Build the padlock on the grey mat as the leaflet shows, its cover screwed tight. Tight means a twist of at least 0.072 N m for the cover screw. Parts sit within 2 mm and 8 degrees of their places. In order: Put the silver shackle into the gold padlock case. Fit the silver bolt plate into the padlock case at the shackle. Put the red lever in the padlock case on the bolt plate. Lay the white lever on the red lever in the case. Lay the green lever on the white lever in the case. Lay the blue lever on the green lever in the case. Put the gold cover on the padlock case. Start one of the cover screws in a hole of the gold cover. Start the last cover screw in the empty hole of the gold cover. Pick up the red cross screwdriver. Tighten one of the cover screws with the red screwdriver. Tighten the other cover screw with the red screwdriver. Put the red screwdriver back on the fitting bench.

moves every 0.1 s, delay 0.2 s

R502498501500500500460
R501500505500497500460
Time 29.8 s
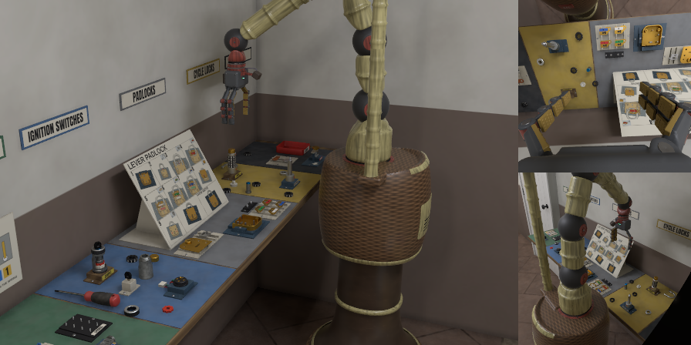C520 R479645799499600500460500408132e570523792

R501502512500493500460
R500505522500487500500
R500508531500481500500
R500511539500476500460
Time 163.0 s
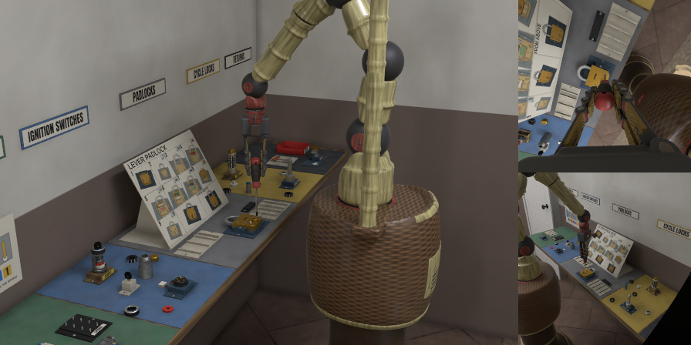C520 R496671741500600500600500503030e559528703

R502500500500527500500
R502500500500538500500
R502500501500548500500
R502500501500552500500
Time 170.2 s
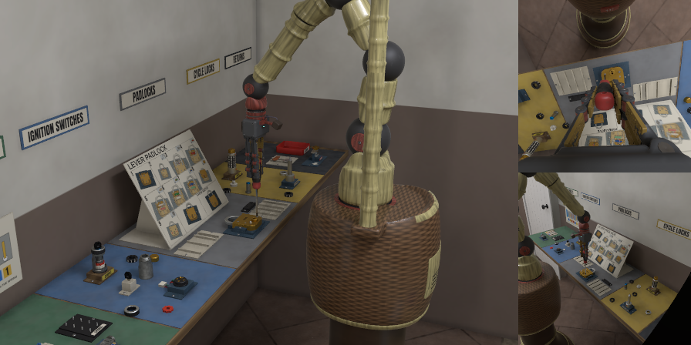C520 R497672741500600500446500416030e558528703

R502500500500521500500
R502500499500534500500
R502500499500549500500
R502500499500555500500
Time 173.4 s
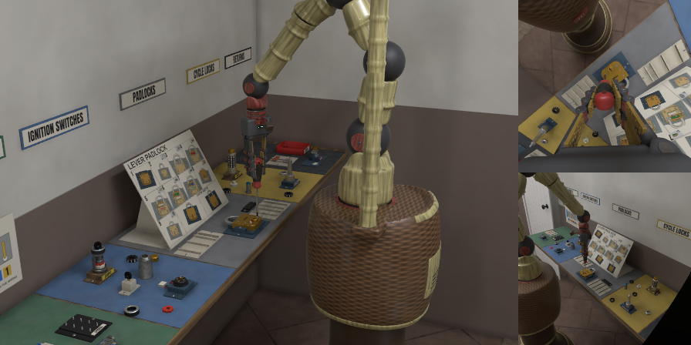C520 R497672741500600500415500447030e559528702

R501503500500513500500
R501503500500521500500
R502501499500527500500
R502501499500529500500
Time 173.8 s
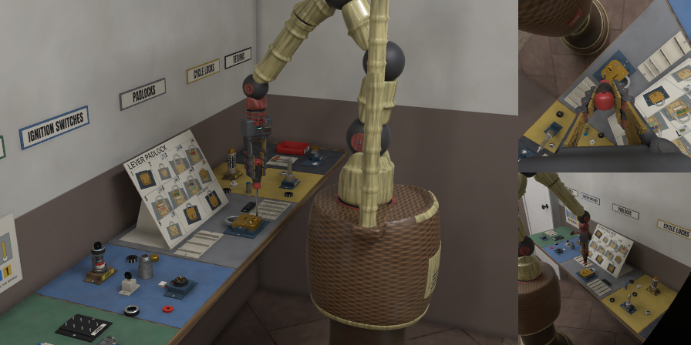C520 R497672741500600500409500459030e558528703

R502501499500530500500
R502501499500530500500
R502501499500530500500
R502501499500530500500
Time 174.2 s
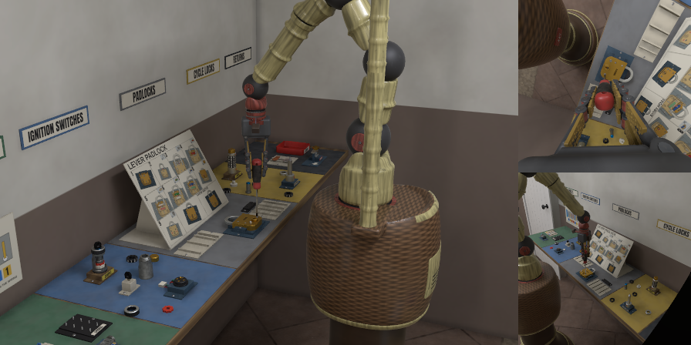C520 R497672741500600500400500501030e558528703

R502501500500531500500
R502501500500531500500
R502501500500529500500
R501498500500492500500
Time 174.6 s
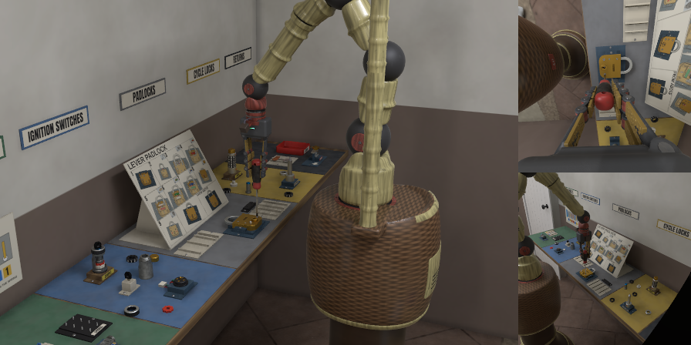C520 R497672740500600500411500545030e558528703

hold
hold
hold
hold
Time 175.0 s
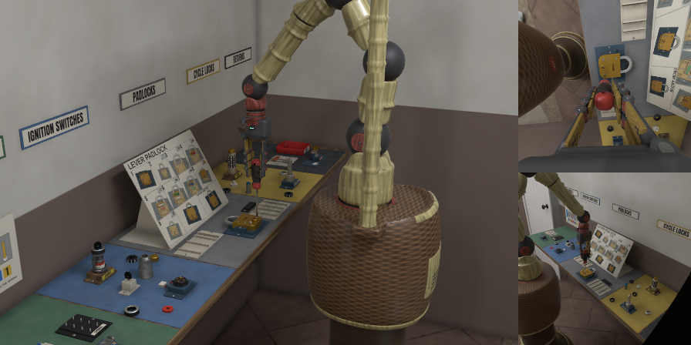C520 R496672740500600501410500544030e558528703

R502491500
R501483500500498500500
R501474499500489500500
R500474497500477500500
R499482496499466500500
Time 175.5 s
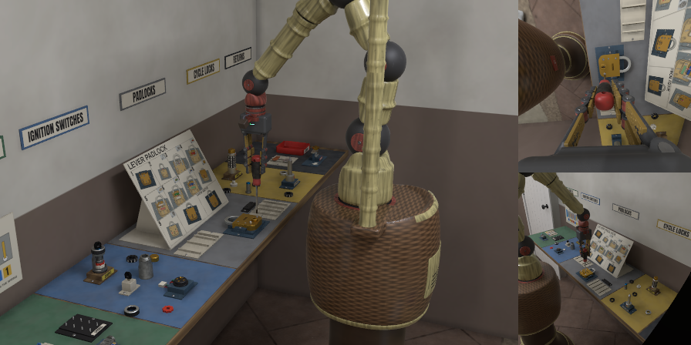C520 R497668740500600501409500541030e561527701

R498492495499458500500
R498498495499455500500
R498498495500454500500
R498498494500454500500
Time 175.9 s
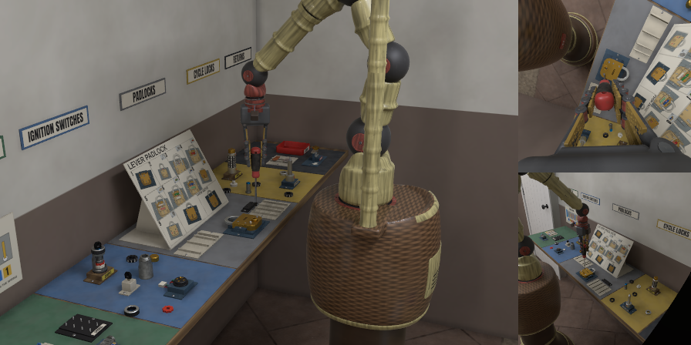C520 R496662738500600500401500488030e565526698

R499498494499455500500
R499499494499455500500
R498499494499454501500
R498499494499454501500
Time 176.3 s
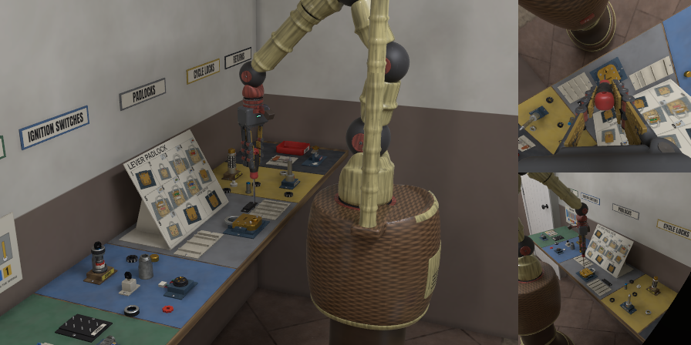C520 R494662736500600500431500427030e565526698

R499498495500454501500
R499498495500454500500
R498498494500454500500
R498498494500454500500
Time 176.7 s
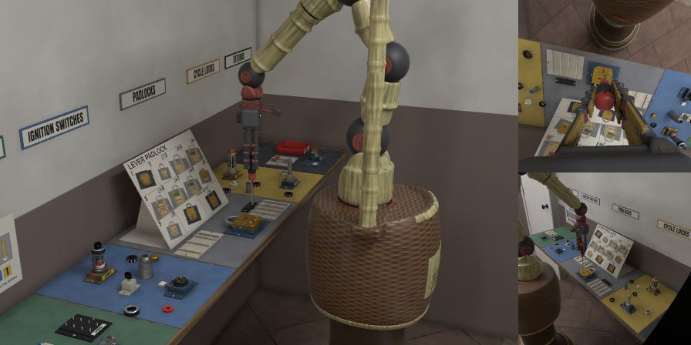C520 R493662733499600500494500400030e565526697

R499499495500455500500
R499499495499458500500
R499498496499462501500
R499498497500470501500
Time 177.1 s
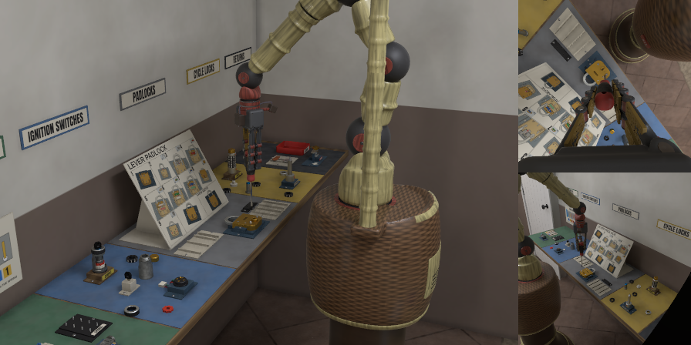C520 R492662730500600500558500419030e565526697

R500498497500477500500
R500498498500482500500
R500498499500487500500
R501499500500493500500
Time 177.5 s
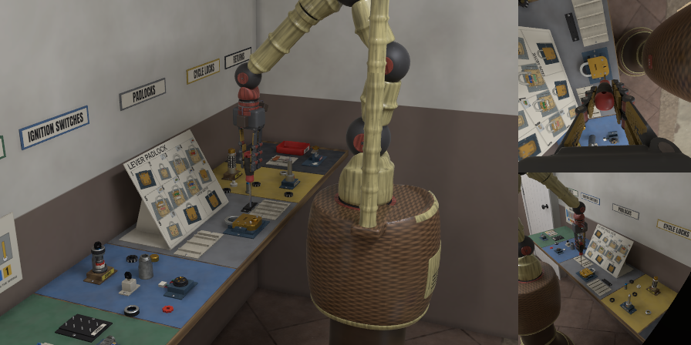C520 R491662729500600500587500450030e564526697

hold
hold
R502498500
hold
hold
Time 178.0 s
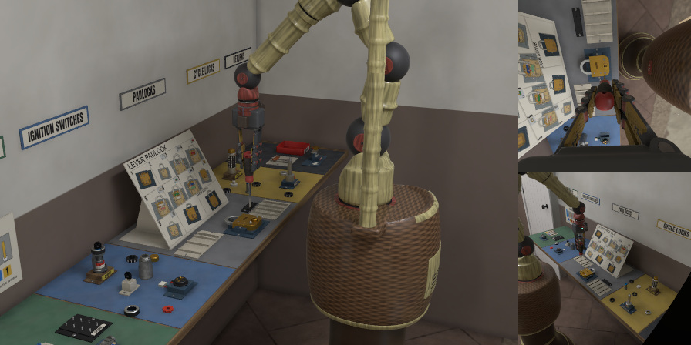C520 R491662728500600500591500459030e564526697

R501504500500502500500
R501510500500504500500
R501514500500505500500
R502515500500505501500
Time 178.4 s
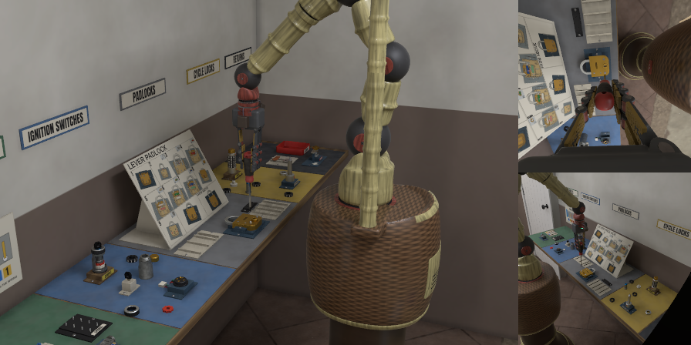C520 R491663728500600500590500457030e564526697

R502512500500504501500
R502508500500503500500
R502505500500502500500
R502505500500504500500
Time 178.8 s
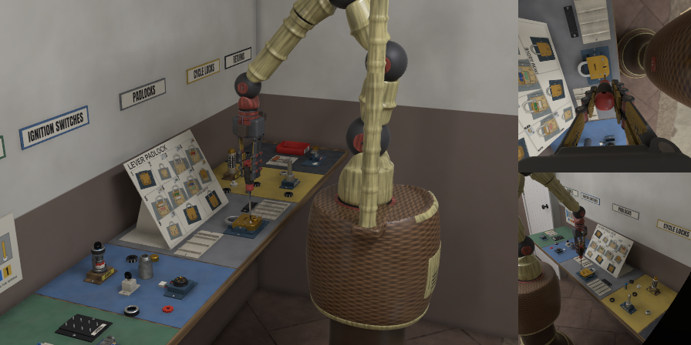C520 R491669728500600500587500451030e560527699

R501502500500513500500
R501500501500525500500
R502500501500539500500
R502500501500550501500
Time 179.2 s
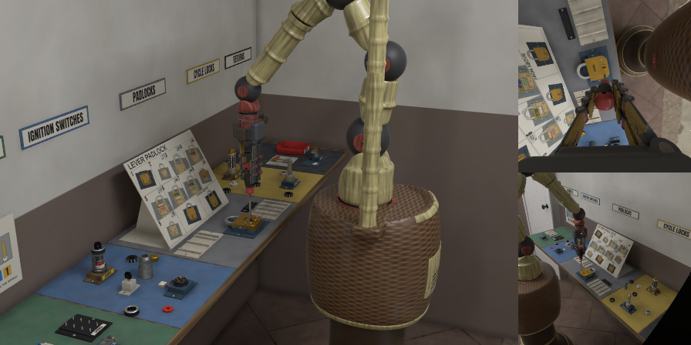C520 R491672728500600500582500442030e558528699

R502500501500554500500
R502500501500555500500
R502500500500555500500
R503500500500555500500
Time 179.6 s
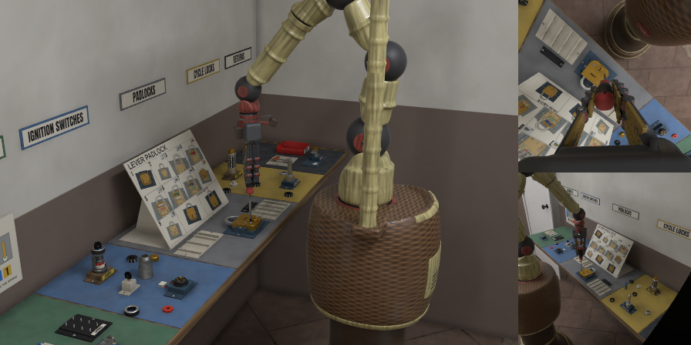C520 R491672728500600500527500404030e558528699

R503500500500555501500
R503500500500555500500
R502500500500555500500
R502500500500553500500
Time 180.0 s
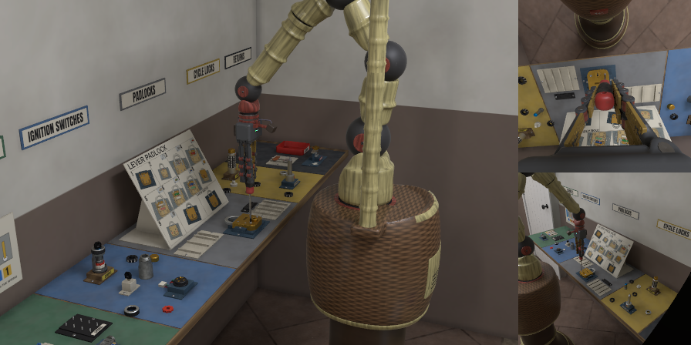C520 R491672728500600500448500415030e558528699

R502500500500540500500
R502499500500526500500
R502499500500519500500
R502499500500518500500
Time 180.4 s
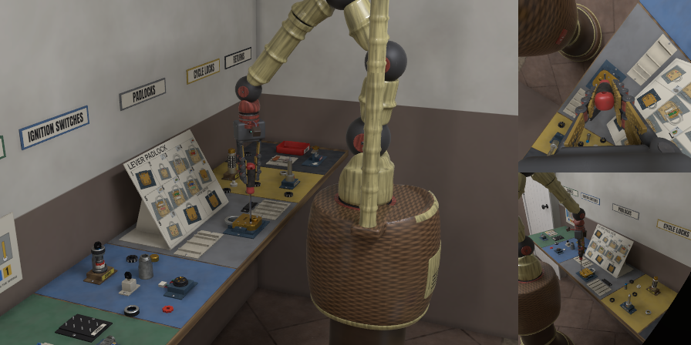C520 R491672728500600500404500472030e558528699

R502499500500518500500
R502499500500520500500
R502499500500533500500
R502500499500547500500
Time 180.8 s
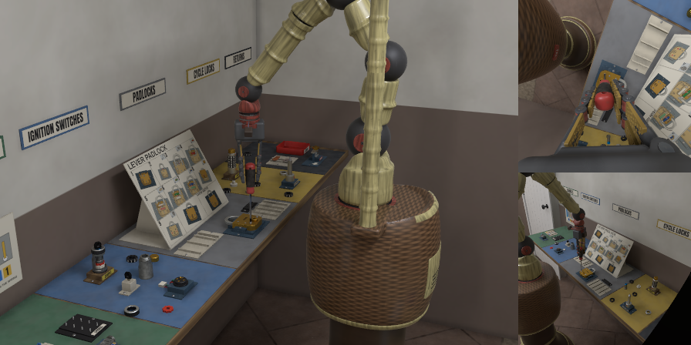C520 R492672728500600500400500500030e559528699

R501500499500554500500
R501499499500555500500
R501499500500554500500
R501500500499553500500
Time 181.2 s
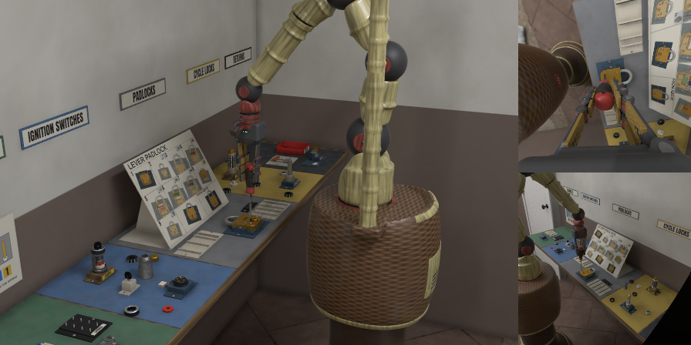C520 R492672728500600500420499560030e559528699

R501500500499544500500
R501499499500533500500
R501499499500518500500
R501499500499506500500
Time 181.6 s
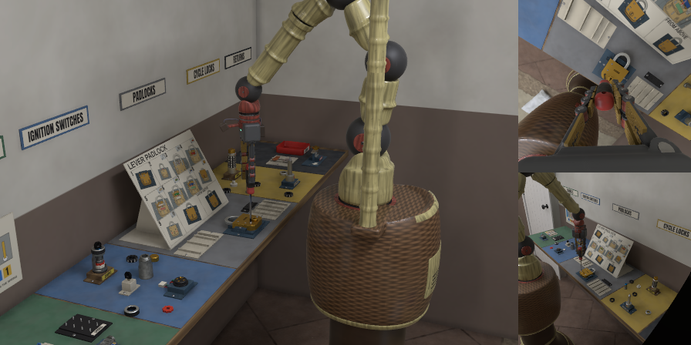C520 R491672728500600500483500599030e558528699

hold
hold
R502497500499487500500
R502495500499473500500
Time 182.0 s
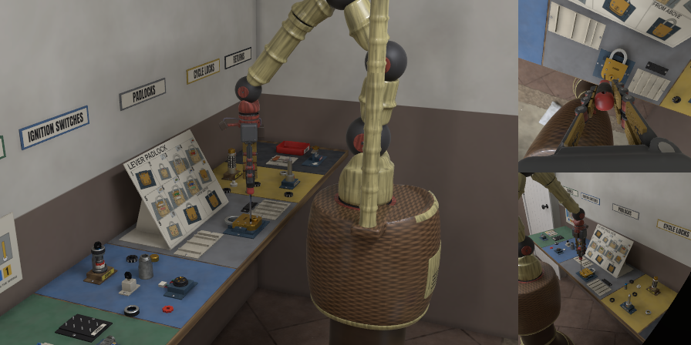C520 R491672728500600500499500600030e558528699

R502495500499461500500
R502497500499452500500
R502498501500448501500
R501499502500447501500
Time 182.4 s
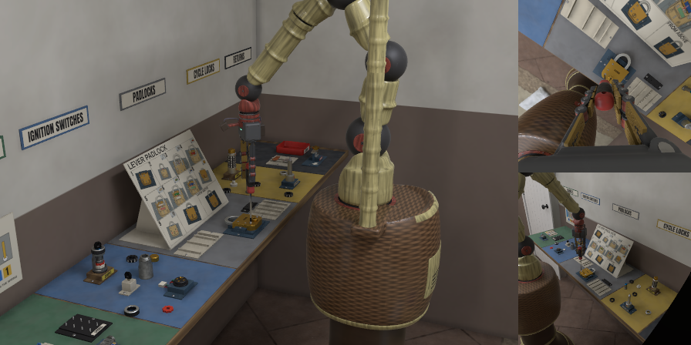C520 R492671727500600500464500593030e559528699

R502498501499446500500
R501498501499446500500
R501498502500447500500
R502499502500447500500
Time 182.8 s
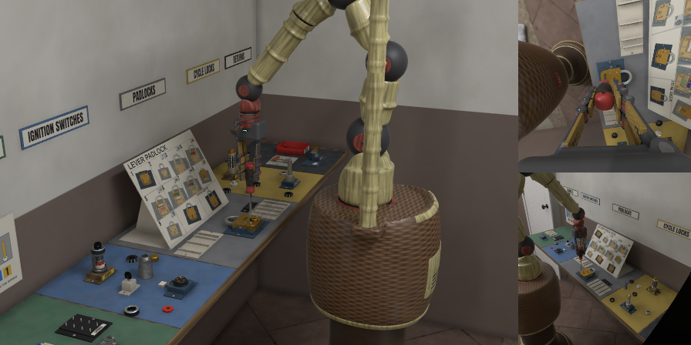C520 R492671728500600500408500539030e559528699

R501499501500446500500
R501498501500446501500
R501498501499446501500
R501498501499446500500
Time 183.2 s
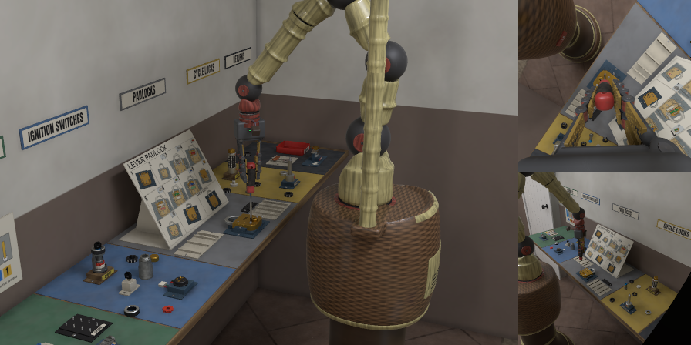C520 R492671728500600500408500461030e559528699

R500499501500447500500
R500499500500447500500
R501498500500446500500
R501498500500446501500
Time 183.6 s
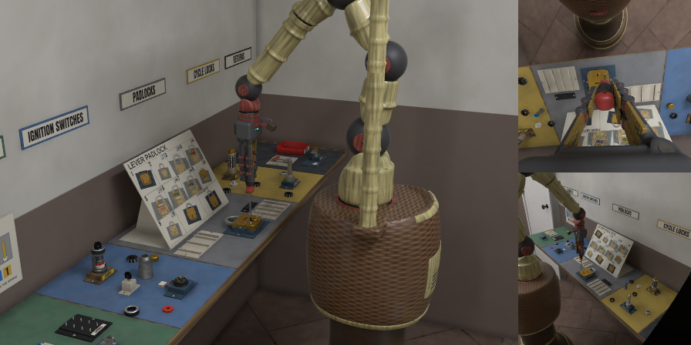C520 R491671728500600500465500406030e559528699

R501498500500446501500
R501498500500446500500
R501498500500446500500
R501499500499447500500
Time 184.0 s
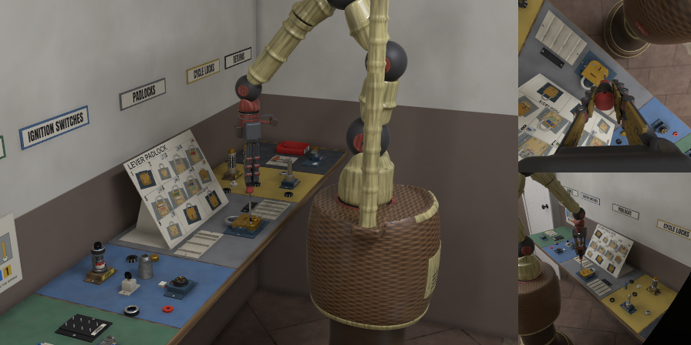C520 R491671728499600500544500410030e559528699

R501499500499447500500
R501498500500448500500
R501498500500456501500
R502498500500467501500
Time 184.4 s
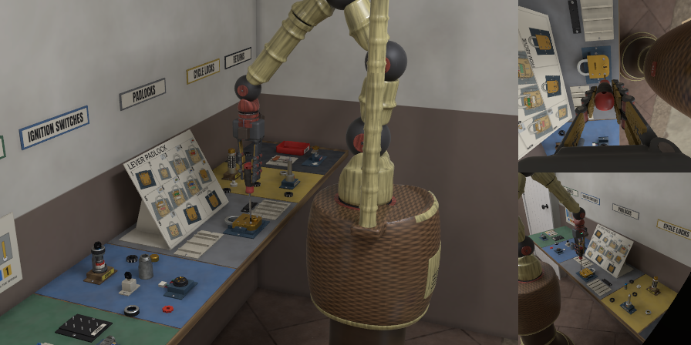C520 R491671728500600500595500470030e559528699

R502498500500482500500
hold
hold
hold
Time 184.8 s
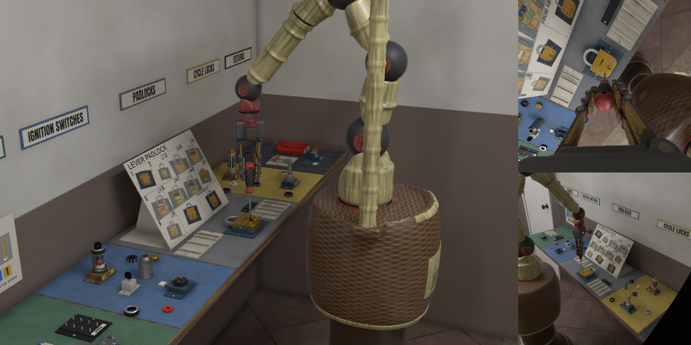C520 R491671728500600500598500519030e559528699

R501501500500506500500
R502503501500512500500
R502502501500520500500
R501500501500527500500
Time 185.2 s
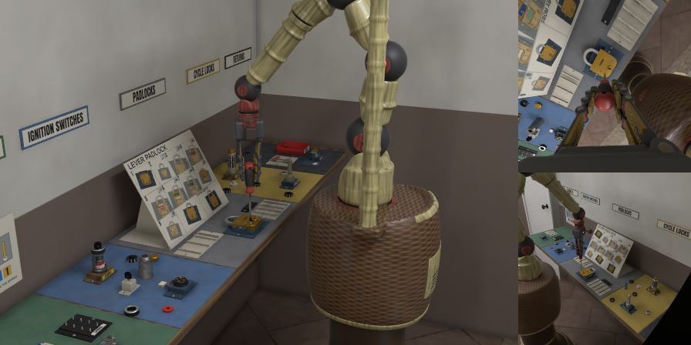C520 R491671728500600500599500516030e559528699

R501500501500538500500
R501500501500548500500
R502500501500552501500
R502500501500553501500
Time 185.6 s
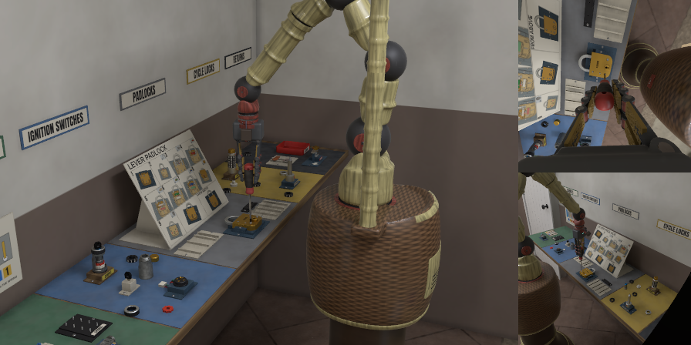C520 R491672728500600500597500475030e558528699

R502500501500553500500
R501500501500553500500
R502500500500553500500
R502500500500553500500
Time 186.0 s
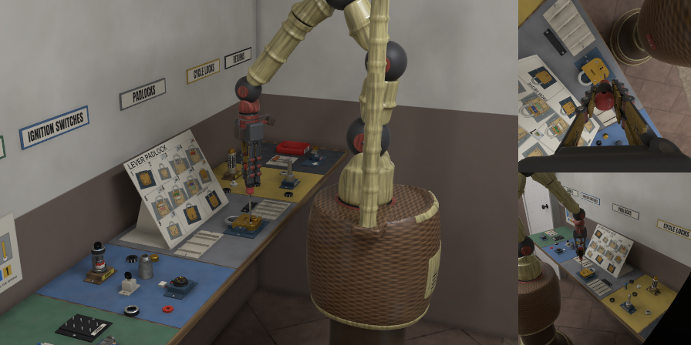C520 R491672728500600500551500414030e558528699

R502500500500553500500
R502500500500553500500
R503500500500553500500
R503500500500553501500
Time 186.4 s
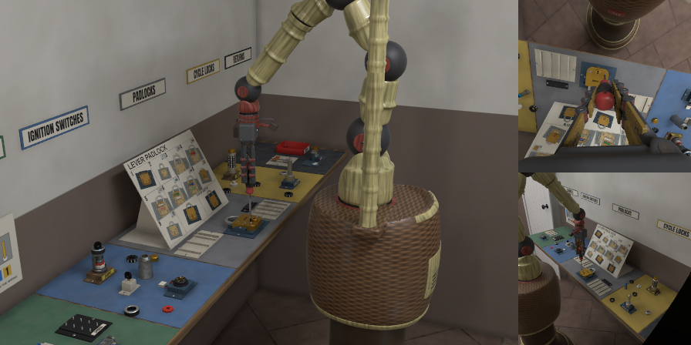C520 R491672728500600500474500403030e558528699

R503500500500553500500
R502500500500553500500
R502500500500553500500
R502500500500553500500
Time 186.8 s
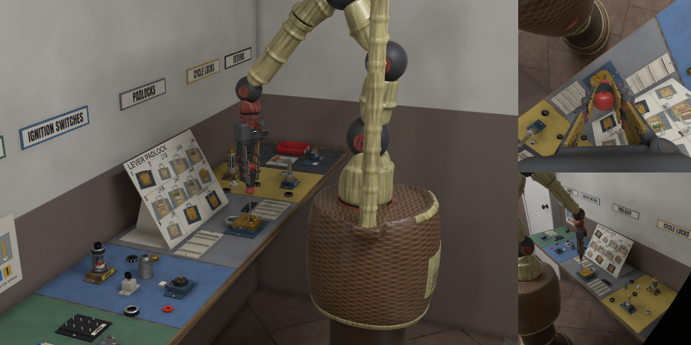C520 R491672728500600500413500451030e558528699

R502500499500552500500
R502500499500550500500
R502500500500538500500
R501500500499525500500
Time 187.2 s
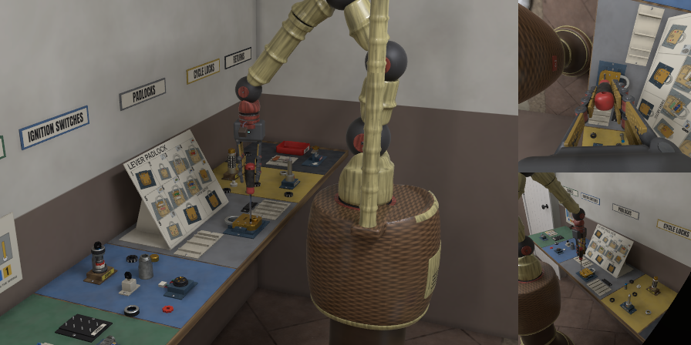C520 R491672728500600500404500527030e558528699

R501500500499519500500
R502500500500518500500
R502500499500518500500
R502500500500520500500
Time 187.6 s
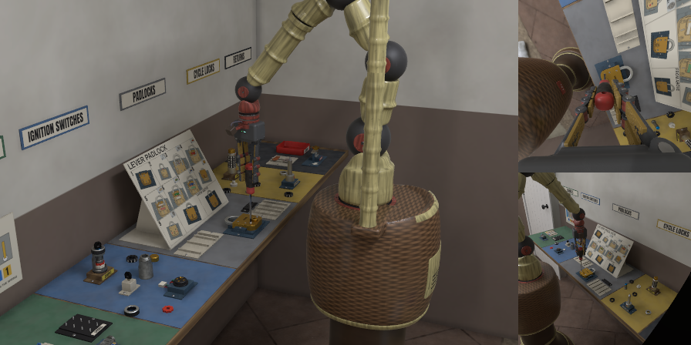C520 R491672728500600500425500566030e558528699

R501500500500532500500
R501500500500543500500
R501500500500541500500
R501499500500530500500
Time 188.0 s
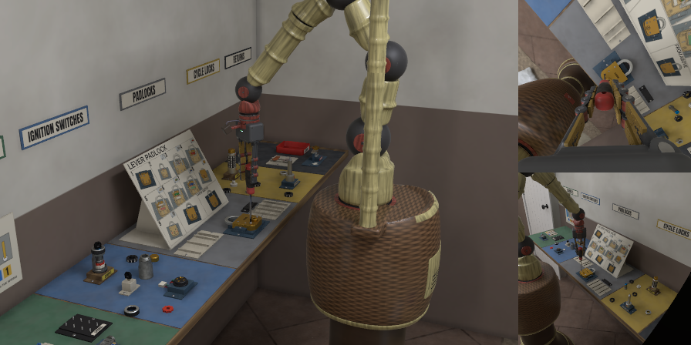C520 R491672728500600500453500588030e558528699

R502497500500505501500
R502495500499481501500
R502495500499462500500
R502497501499452500500
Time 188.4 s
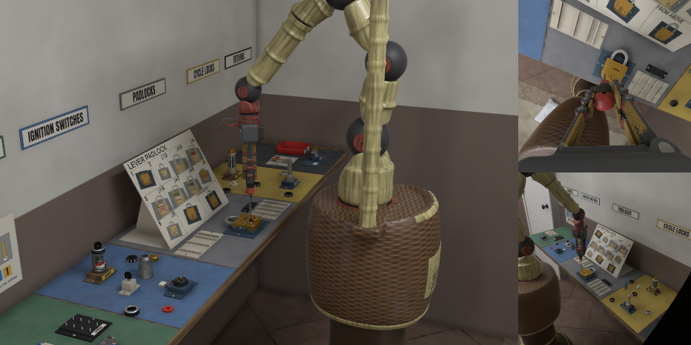C520 R491672728500600500490500600030e559528699

R501499501500448500500
R501499501500447500500
R502498501500446500500
R502498501499446501500
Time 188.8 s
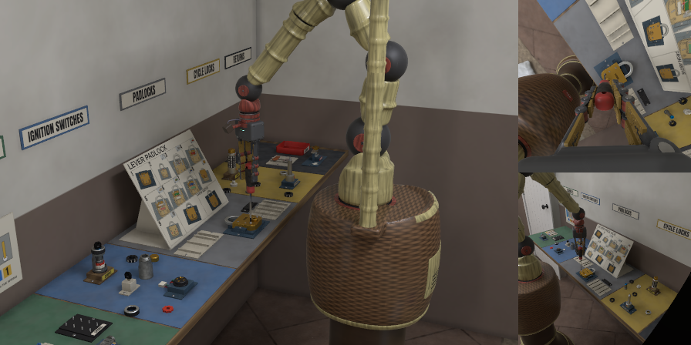C520 R491671728500600500431500573030e559528699

R502498501499446501500
R501498501500446500500
R501498502500447500500
R501499501500447500500
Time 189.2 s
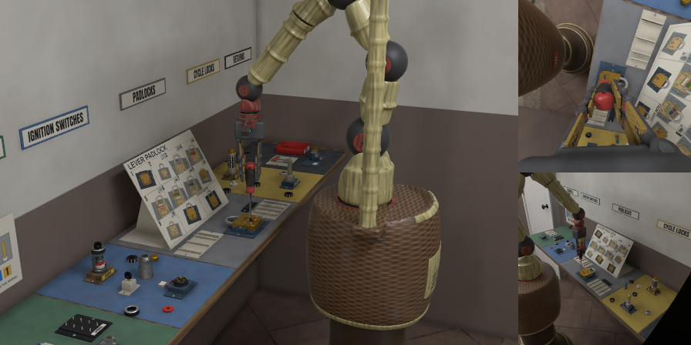C520 R492671728499600500400499500030e559528699

R501499501500446500500
R501498501500446500500
R500498501499447500500
R501498500499447500500
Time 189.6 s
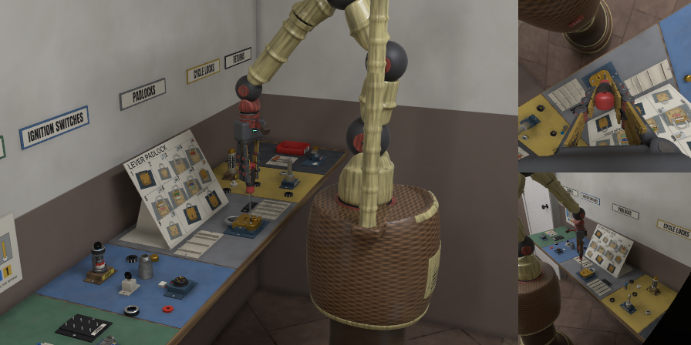C520 R491671728500600500431500427030e559528699

R501499500500446500500
R501499500500446501500
R501498500500446501500
R501498500500446500500
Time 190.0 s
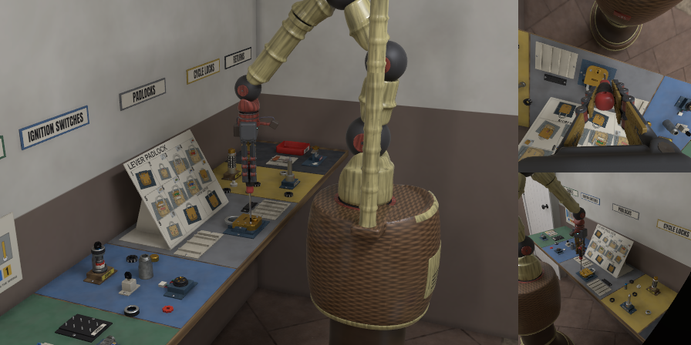C520 R491671728500600500505500400030e559528699

R501498500500446500500
R501499500499447500500
R501498500499447500500
R501498500500448500500
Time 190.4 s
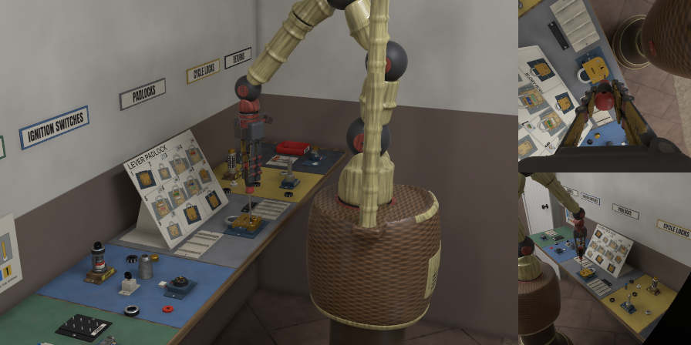C520 R491671728500600500576500435030e559528699

R501498500500456501500
R502499500500467501500
R502498500500482500500
hold
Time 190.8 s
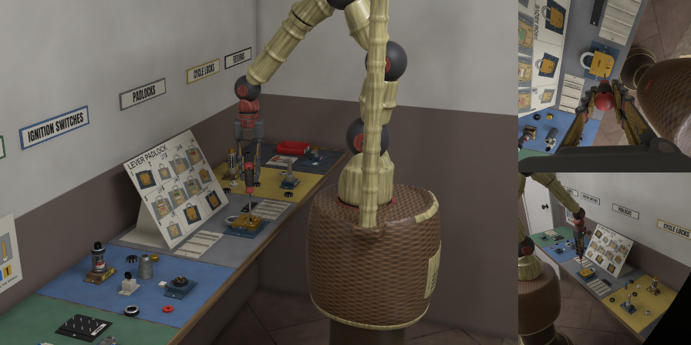C520 R491671728500600500600500504030e559528699

hold
R501499501
hold
hold
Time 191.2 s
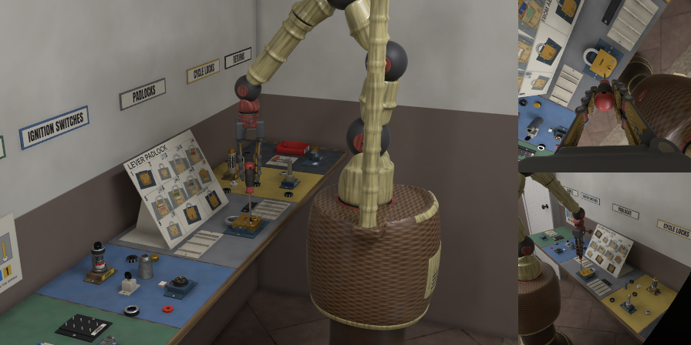C520 R491671728500600500598500520030e559528699

R502501500500505500500
R502503500500512500500
R501502501500520500500
R501500501500527500500
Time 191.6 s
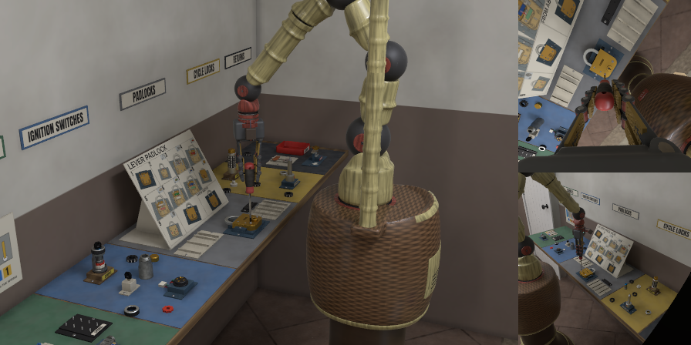C520 R491671728500600500599500517030e558528699

R501500501500538500500
R502500501500548500500
R502500501500552500500
R502500501500553500500
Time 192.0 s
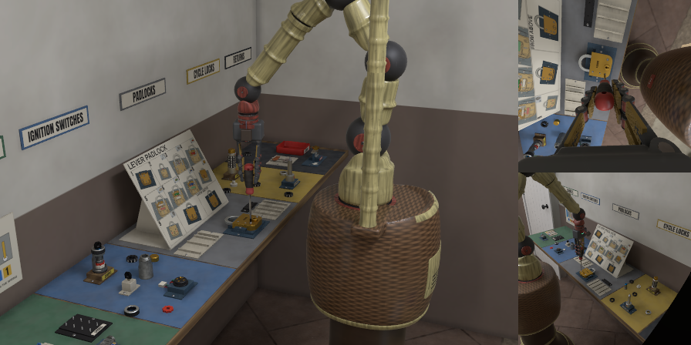C520 R491672728500600500597500476030e558528699

R502500501500553500500
R502500501500553500500
R502500501500553500500
R502500501500554500500
